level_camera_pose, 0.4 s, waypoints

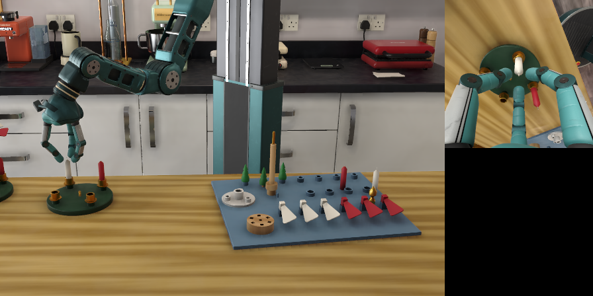R -392 493 1262, 3 100 -1, 88 -2 47, 25, tips 0 -21 153, 18 10 152, -18 10 152. Base. Camera 600, 0 35 94, 100 -1 0
R402623566503600499588498547025t500500500i500500500m500500500 B500500500

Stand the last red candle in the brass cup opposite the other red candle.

R438610551502600500586498550024i499500500
